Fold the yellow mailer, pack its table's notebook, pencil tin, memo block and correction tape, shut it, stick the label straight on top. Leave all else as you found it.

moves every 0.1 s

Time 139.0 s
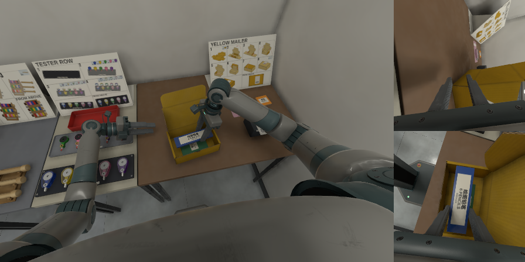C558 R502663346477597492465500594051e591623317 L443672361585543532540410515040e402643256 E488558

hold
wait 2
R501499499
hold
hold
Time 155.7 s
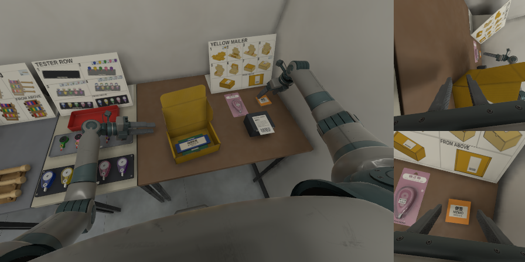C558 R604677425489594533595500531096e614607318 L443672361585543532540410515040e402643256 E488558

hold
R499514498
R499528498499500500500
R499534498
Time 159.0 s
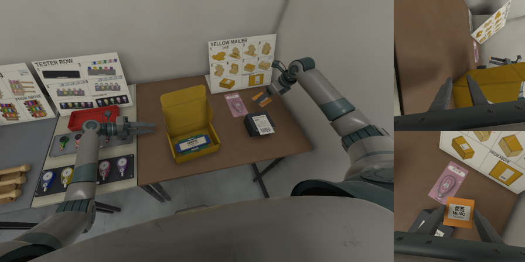C558 R585662401480594528579499561075e628606304 L442672361585543532540410515040e402643256 E488558

R449497437499476501500
R449498437499476501500
R449499438499476501500
R449499438499476501500
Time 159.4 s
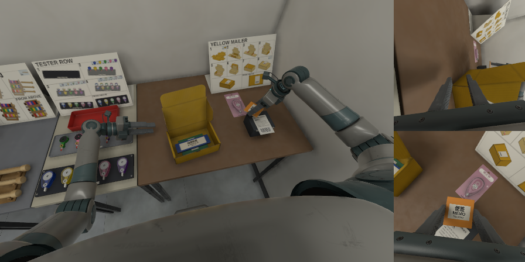C558 R570661382474594521562499579075e633606296 L443672361585543532540410515040e402643256 E488558

R448499438499475501500
R448499437500475501500
R448499437500476501500
R448499437499476501500
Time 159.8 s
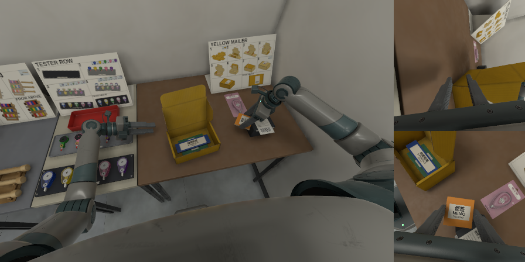C558 R555661363469594514540499592075e634608293 L443672361585543532540410515040e402642256 E488558

R447499440499476501500e487515500
R445499443499475500500e481519506
R440499449499476500500e471524513
R435499457500476500500e462527521
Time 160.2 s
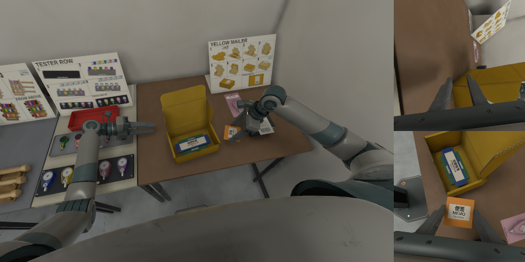C558 R537661346467594505515500599075e630613294 L443672361585543532540410515040e402643256 E488558

R430498464500476500500e452529528
R428499470500476500500e444528532
R426499481500476500500e437525537
R426501492500475501500e431519540
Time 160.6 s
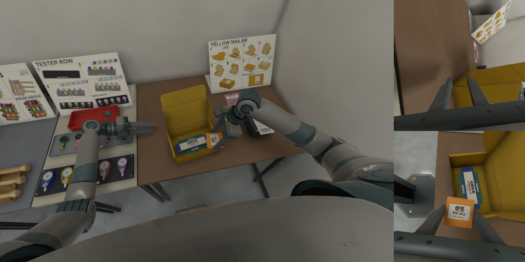C558 R515662337467594496489500599075e614621302 L443672361585543532540410515040e402642256 E488558

R427502508500476501500
R433504520500477500500
R452502519500484500500
R473501512
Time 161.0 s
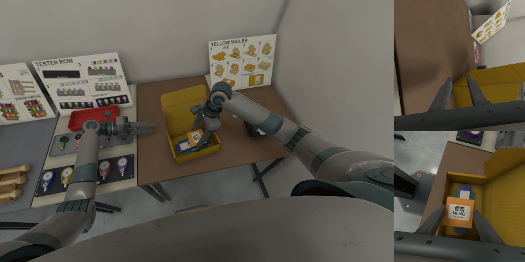C558 R498663341468594489468501595075e593624315 L443672361585543532540410515040e403643256 E488558

hold
R498499500501499501500
hold
hold
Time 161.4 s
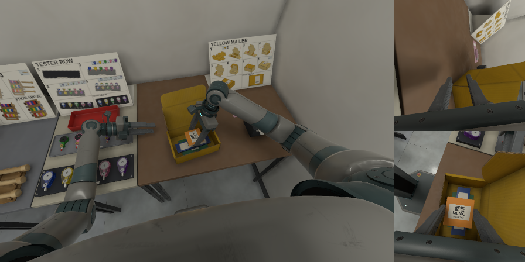C558 R495663343468594488465500594075e590624317 L443672361585543532540410515040e402643256 E488558

R496514504
R493529508
R493542507
R496545504
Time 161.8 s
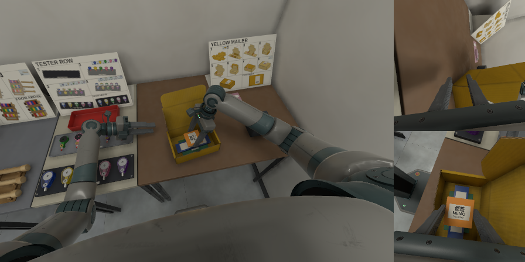C558 R493672345468594487465501594075e589625315 L443672361585543532540410515040e402643256 E488558

R499539501
R500530500
R500518499
hold
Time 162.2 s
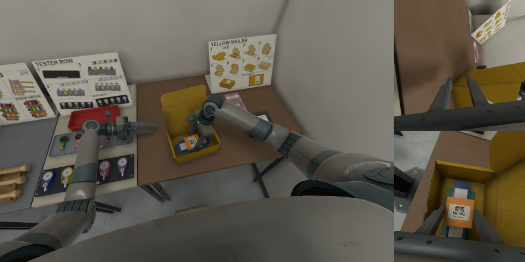C558 R493681345468594488465500594075e588628312 L443672361585543532540410515040e402643256 E488558

hold
hold
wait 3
R502499499
hold
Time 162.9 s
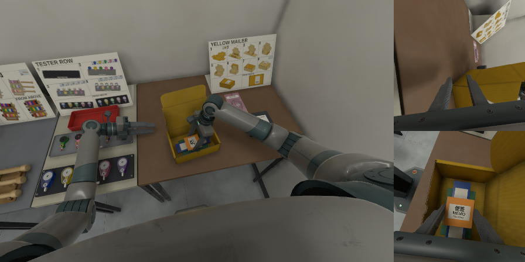C558 R493682345468594488465500594075e588629312 L443672361585543532540409515040e402643256 E488558

R502499499
hold
hold
R501499499500500500515
hold
